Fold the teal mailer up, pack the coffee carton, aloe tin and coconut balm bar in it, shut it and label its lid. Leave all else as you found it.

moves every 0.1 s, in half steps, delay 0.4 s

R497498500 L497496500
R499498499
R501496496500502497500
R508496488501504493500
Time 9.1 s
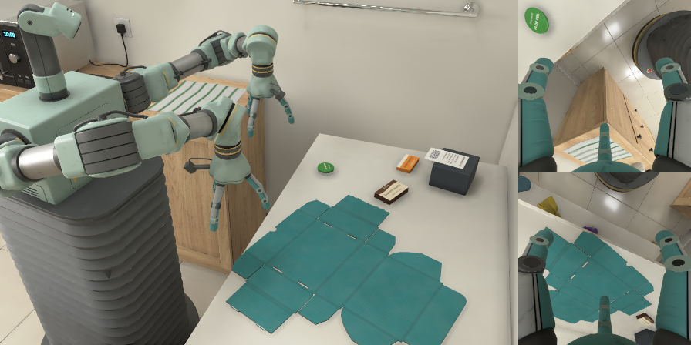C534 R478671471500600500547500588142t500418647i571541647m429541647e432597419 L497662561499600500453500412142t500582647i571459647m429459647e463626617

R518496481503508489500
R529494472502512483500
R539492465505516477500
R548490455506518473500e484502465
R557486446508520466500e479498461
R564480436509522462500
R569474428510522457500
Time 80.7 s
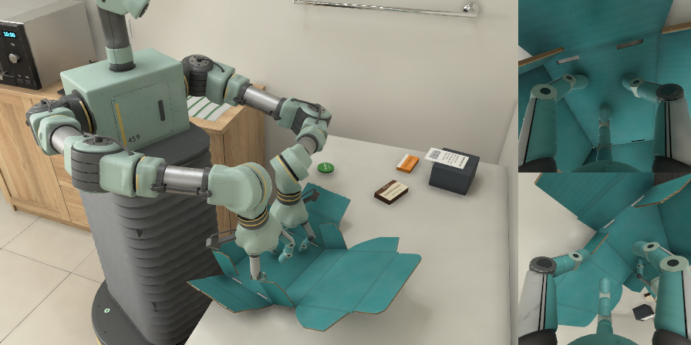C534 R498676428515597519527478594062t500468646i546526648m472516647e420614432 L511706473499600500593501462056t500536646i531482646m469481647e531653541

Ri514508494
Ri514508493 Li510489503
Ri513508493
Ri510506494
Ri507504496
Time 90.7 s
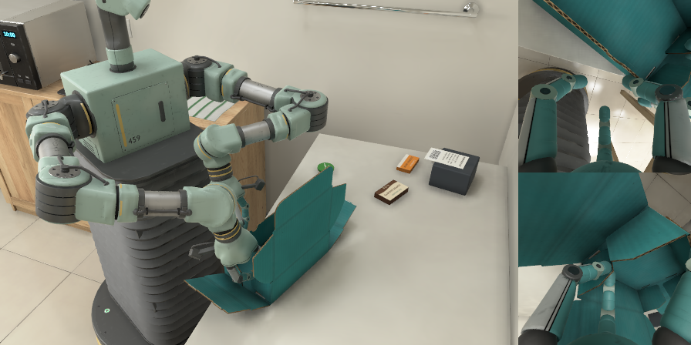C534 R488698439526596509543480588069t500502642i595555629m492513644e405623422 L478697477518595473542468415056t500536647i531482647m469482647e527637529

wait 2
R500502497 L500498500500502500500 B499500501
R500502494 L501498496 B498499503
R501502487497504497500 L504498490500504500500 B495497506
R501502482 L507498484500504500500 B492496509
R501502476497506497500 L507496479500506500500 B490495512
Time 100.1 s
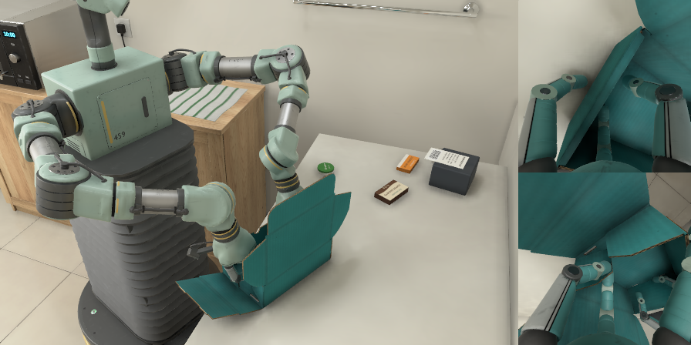C534 R487697439526596509544480588067t500502642i594554631m490512645e403624427 L523703474528593475522468408056t500536647i531482647m470481646e515615552

L505504480501514496500t500488500i489506500m510506500
L507502481t500488500i489506500m511506500
L508502488501508499500t500488500i499501499m512506499
L507502498t500496498i492505496m508503497
L507504504t500490494i479512489m519508490
L507504507t500483489i469519481m527512483
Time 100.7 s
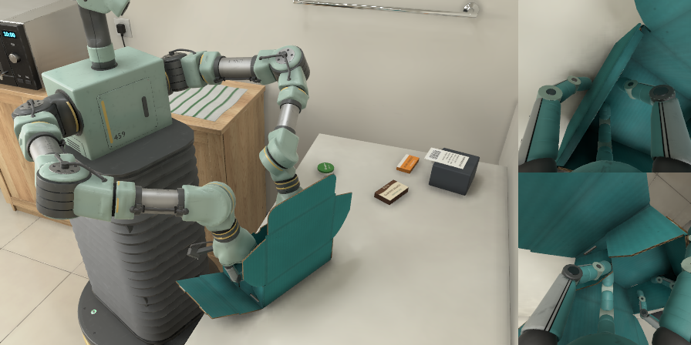C534 R487697439526596509544480588067t500502642i593555631m490511645e403624427 L523703473528593475519469407040t500527647i524486647m474486647e515616551

L507502507t500481489i470519481m527511484
L507502507t500480489i470519481m527510484
L506500506t500485492i473515483m522510486
L502498504t500490496i478511487m515508490
L503498506t500494498i481509490m510504495
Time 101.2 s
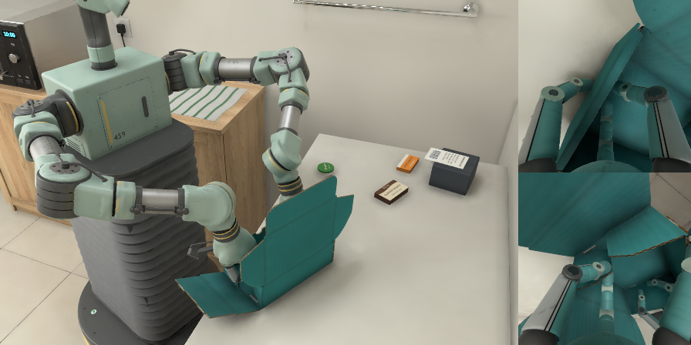C534 R487697439526596509544480588067t500502642i593556631m490511645e404624427 L524704473527593474515469406025t500519644i520488645m482492645e515616550

L503500506
L504504507t500491495i478511487m512505492
L504508507i478512486m513505491
L503512506
L503516506i478511486
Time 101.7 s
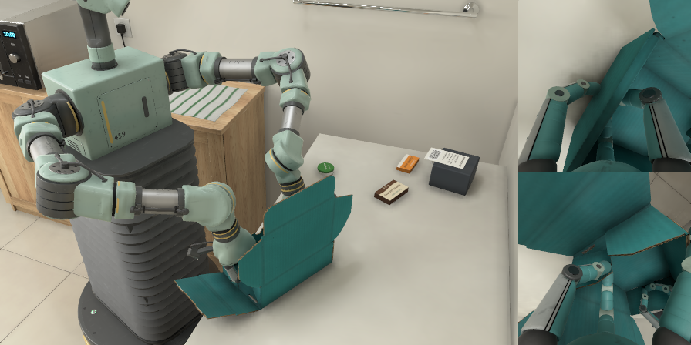C534 R487697439526596509544480588067t500502642i593555631m490511645e403624427 L526705473527593474515469406005t500510641i514493643m493499640e516617551

L503520506
L503526506
L503528506
L503528506
hold
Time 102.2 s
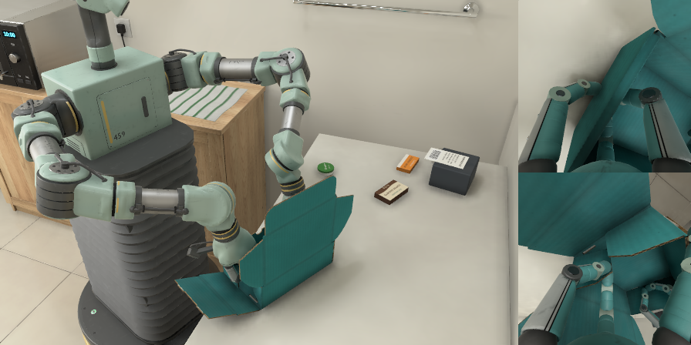C534 R487697439526596508544480588067t500502642i592555631m490511645e404624427 L526705474527593474515469406005t500510641i513494643m493499639e516617552

hold
Rt500494502i503502497m497501499
Rt500491500i505503494m494503499
Rt500491500i506503494m494504499
Rt500490500i504502496m494504499
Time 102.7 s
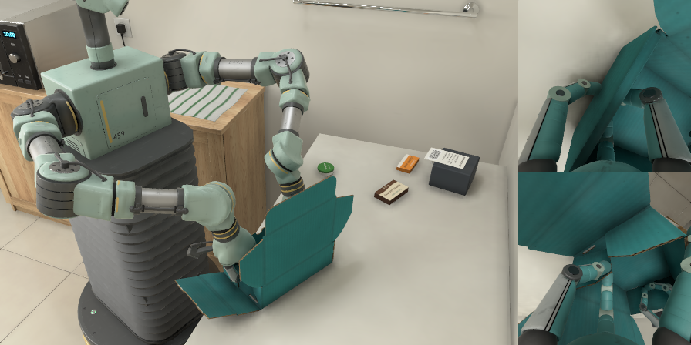C534 R487697439526596508544480588067t500502643i592555632m490511645e404624427 L526706474528592473515468406005t500510641i513495642m493500639e516618552

Rt500487503i500500501m495503501
Rt500491503i497498503m497501501 L503526506
Rm499500501
Ri498499502
Rm501500500
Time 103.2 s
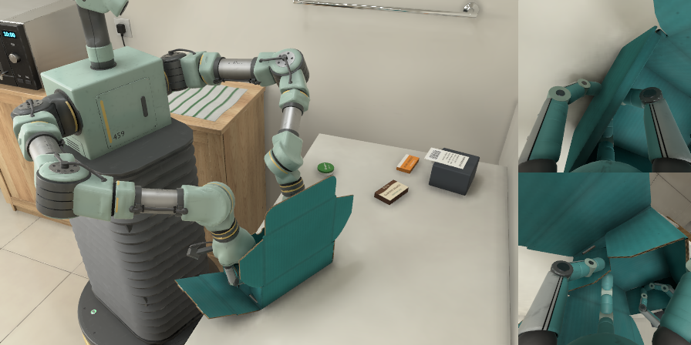C534 R487698439527596508543481588082t500490643i598559625m483515643e404624427 L526706474528592473515468406005t500510641i513495642m493500639e516618551

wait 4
R503500500
hold
hold
hold
R500468503i498499501 L508490497503504503500t500493497i481508490m510502495
R499438504i499499500 L511454491503508503500t500506502i495500498m497495502
R497410506t500501500i499500500 L510412484504510507500t500520505i512491503m481486506
R495402509499498499500i501501499 L498378484506506511500t500521505i518488504m476483507
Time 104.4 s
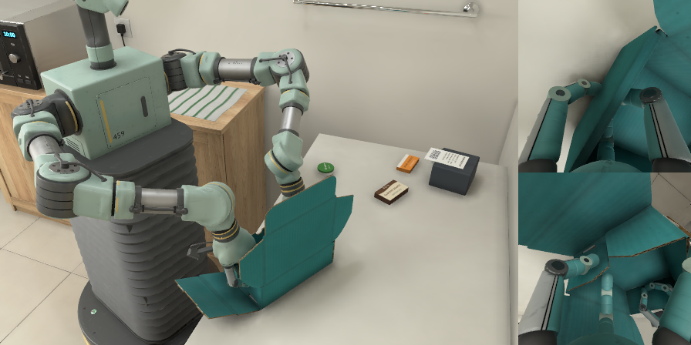C534 R487698439527596508543481588085t500483646i595557629m482515644e404624427 L526706474528592473515468406005t500510641i513495642m493500639e516618551

R486420506493486499500t500499500m500499500 L486370489509496517500t500522503i519488503m476483505
R480446500486474498500t500497501i502500500m499498502 L479386491509486520500t500511501i511493502m488491502
R479470493482464496500t500495501i501499500m499497502 L477420489509474520500t500505500i504498500m496497500
R479482491480458495500 L478454488508464518500
R480484492479456493500t500497500i500499500 L480480489506456517500t500499500m501501500e478492460
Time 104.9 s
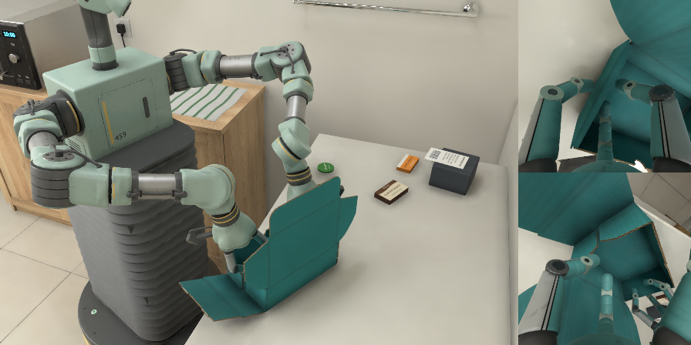C534 R488685439527596508543481588084t500483646i594557629m482515644e402617427 L528694472523594475512472405041t500529646i525486646m476487646e515612552

R479484493479456493500m500499500 L480490489505454515500
R479484493476456494500 L479494491506454514500
R476484494477458495500 L479496491506454514500
R476484494477458495500 L481498491506452514500
R477484492477458495500 L481500491503452514500
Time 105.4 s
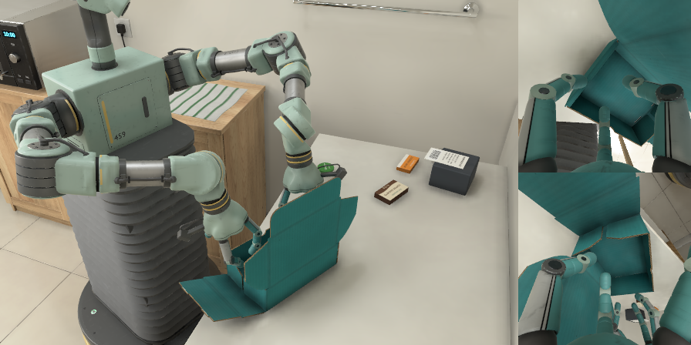C534 R484679438529596503519491598087t500478647i595556629m481512646e398611426 L524681469515598484535480409057t500536646i532482646m468482646e511605548

R479484493477456495500 L481498491505452513500
R479482493477456495500 L481498491505454513500
R479484493479456493500 L480496492505454513500
R479484493479456493500 L481498491503454514500
R477484492479456493500 L480500492503454514500
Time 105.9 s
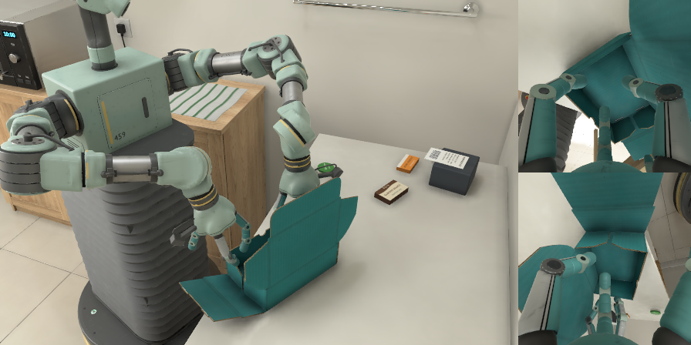C534 R480677436533594497489507599088t500478646i596556629m480512646e393608424 L520681467509599491564487424056t500536646i532482646m469482646e508605542

R479484493477456495500 L481508491505454515500
R477484492477456495500e470488494 L484532493505460513500
R479484493477458495500 L487562496503470508500
R479484493477458492500 L490590499502482504500
R479484493479458493500 L496604502
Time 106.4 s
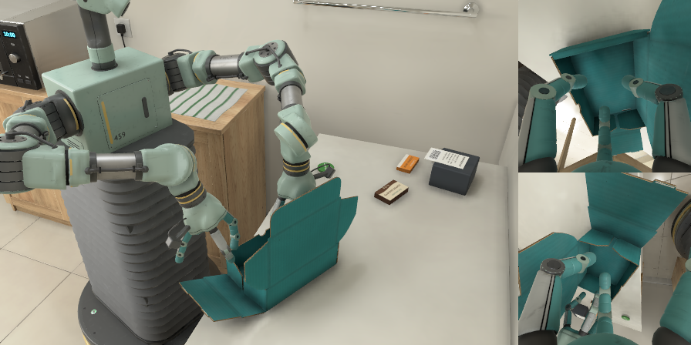C534 R476674434538592494461522589088t500478646i596556629m480512646e386606423 L516681465502600496585496448056t500536646i532482646m469482646e506607537

R477484492477456492500 L497600503
R473484488477456492500 L499590504500498500500
R463488478476458488500 L497572503
R447492466478464482500 L499554501
R427502447484476474500 L499532501
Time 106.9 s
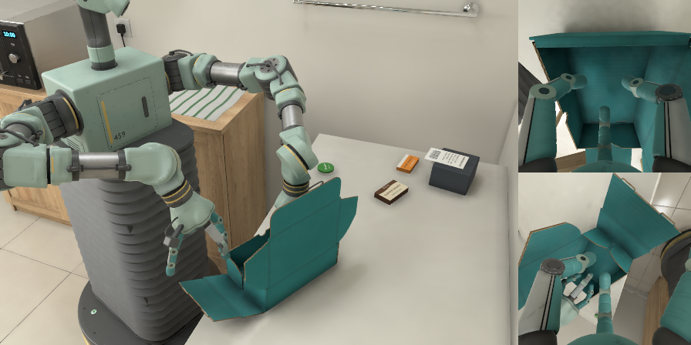C534 R472671432544589492438537570088t500478646i596556629m480512646e379604421 L514696464497600498593502463056t500536646i532482646m469482646e505615533

R414510434489488468500e360558482 Li500500501
R431514445 L497520503t500501501
R462508467498500484500 Lt500501501
R488502489 Lt500499500i498501501m503502499
Lt500496500i494502500m506504499
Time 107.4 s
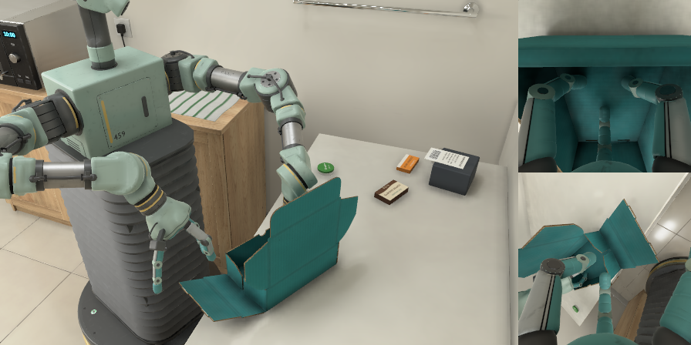C534 R463669426557582492429553546088t500478646i596556629m480512646e365606418 L514706464498600498593501464056t500535646i532482645m469482646e505624532

Li495502500
Lt500497500i495503500
Lt500499500i496503500m500499500
Re503518497 Li497502500m498498500
Re498540493 Lt500500501i498502501m497498501
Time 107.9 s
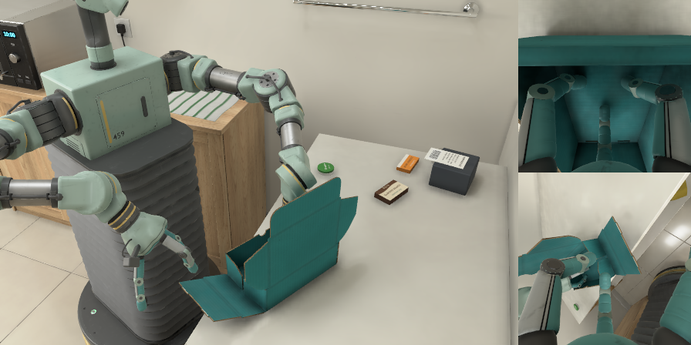C534 R456671420564576491434560545088t500478646i596556629m480512646e350612416 L514706464499600498593501464052t500534646i531481645m472484646e505624531

Re497554492
Re497560492 Lm498499500
Re498560493 Lt500501500i499501501m498499500
Re500560494
Re504560496 Le500516500
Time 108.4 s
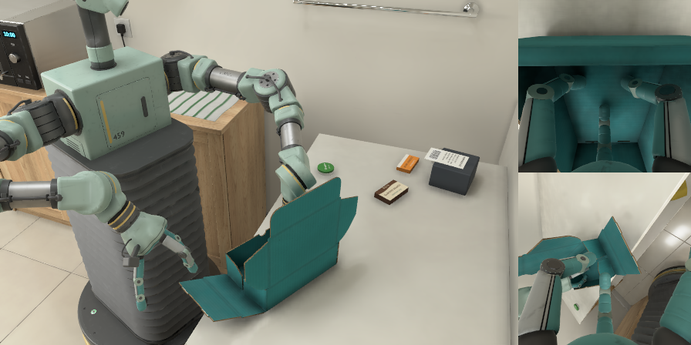C534 R456671420564576491434560545088t500478646i596556629m480512646e350615416 L514706464499600498593500464053t500534646i532481645m472484646e505624531

Re506560497 Lt500500501i498502501m500501500
Re507560498 Lt500498500i495503500m503502499e501520499
Re506560500 Lt500497500i494504500m504502499
Re510560501
Re511560503 Li495503500m501500500
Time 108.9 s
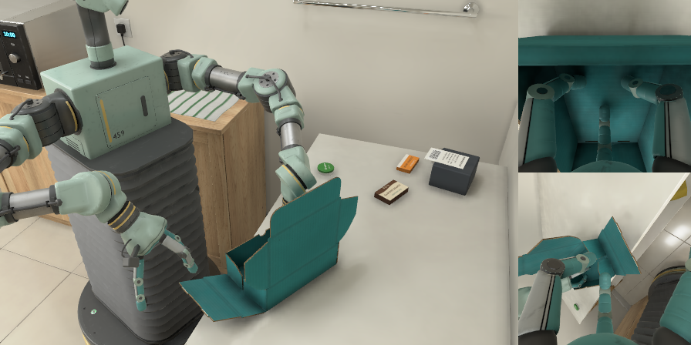C534 R456671420564576491434560545088t500478646i596556629m480512646e349626415 L514706464499600499593501464054t500535646i532482645m471483646e505624531

R501500501e513554504 Lt500498500
Re509536503 Lt500499500i497502501m498499501
Lt500500501i498502501m497499501
Li499501502
Lt500501501m497499501
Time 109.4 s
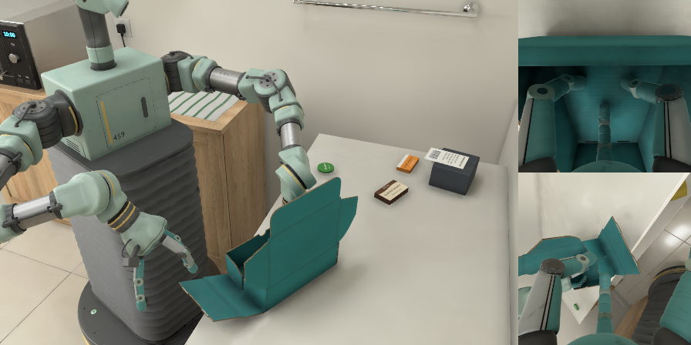C534 R456671420564576491434560545088t500478646i596556629m480512646e350638415 L515706464499600499593500464050t500534646i531482645m474485645e505624531

hold
Li500500501m498499500
hold
Rt500486500i468481518m488506500 L496522504
Ri465479518 L496526504
R497504494506500494500m490505500
R491518480512500481500i482490504 Li499501501m500500501
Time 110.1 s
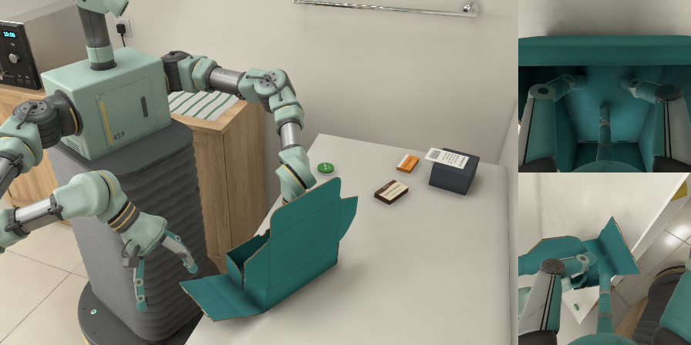C534 R456671420564576491435560545088t500478646i596556629m480512646e351642415 L514706464499600498593500464052t500534646i531482645m471484646e505624531

R484530465520502470500i487493501 Lt500500501i498501501m501500500
R481538457526502461500i489494500 L496526504t500499500
R479540452529502458500i490494500
R479542452529502458500i490494500
R482554455527504460500i489494500 Li497502501
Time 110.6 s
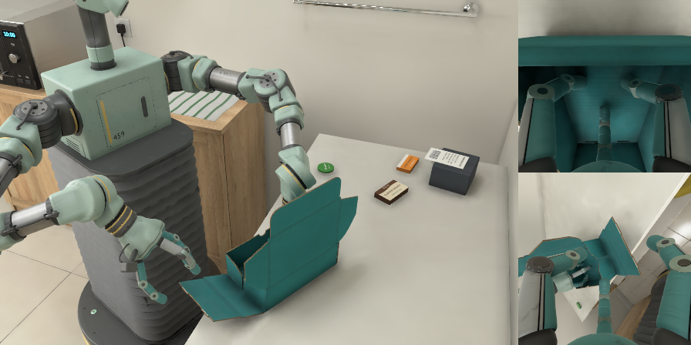C534 R456672418568573494437562548077t500464646i559534647m469518646e349644416 L514706464499600498593500464053t500534646i531482645m471483646e505624531

R486574462525504463500i490494500 Lt500498500i496502501m503501500
R495590473519504471500i490494500 Li496503501m503502500
R505598489512502481500i490494500 Li495503501
R520582508t500504499i497498499m505497499
R532556525501502496500t500501500i498499500m501500500 Li496502501
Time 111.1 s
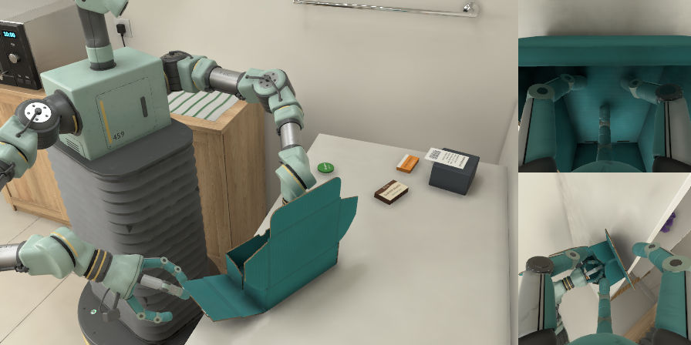C534 R452681410585553505455566561065t500464646i543525647m469518646e335655420 L514706464499600498593500464053t500534645i531482645m471483646e505624531

R540522536t500501500i498498500m502499500 Lm501501500
R543492541t500498501m498501501 Li497502501m501500500
R551476543503500497500 Lt500499500
R559474542507498493500m498501500 Lm500499500
R570478542511498488500i499500500 Li498502501
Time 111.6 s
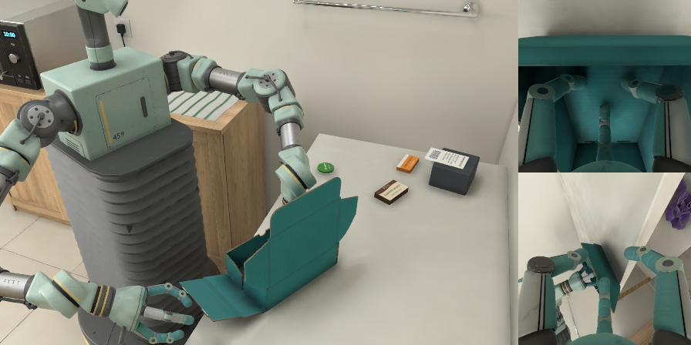C534 R455696409590543508463566566055t500466646i534520646m471517646e334667425 L514706464499600498593500464052t500534645i531482645m472484646e505624531

R576480542512498487500 Lt500499501i497502501
R580478543511498488500 Lt500498501m501500500
R579472545508498491500 Li496503501m502501500
R573472545 L496526504m501501500
R565474542500500500500 Li497502501
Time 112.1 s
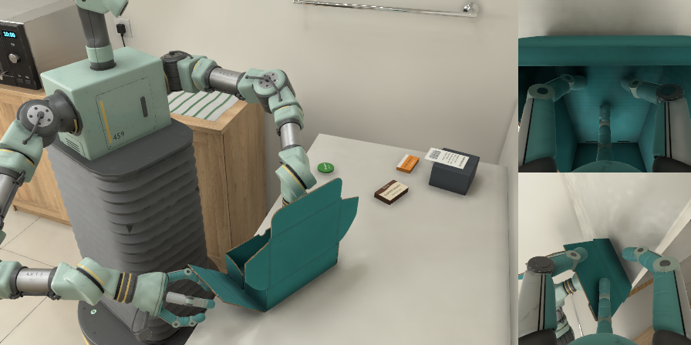C534 R465693417592539510466565568056t500464647i531518646m469518647e341669424 L514706464499600498593500464052t500534645i531482645m472484645e505624531

R556480540494500506500 Lt500499500i498502501m499499500
R548484537490500513500 Lt500500501m498499501
R543490536485500519500m498500501 Li499501502m497498501
R543494536479500527500 Lt500501501
R545500534473500535500m495501502 Li500501502
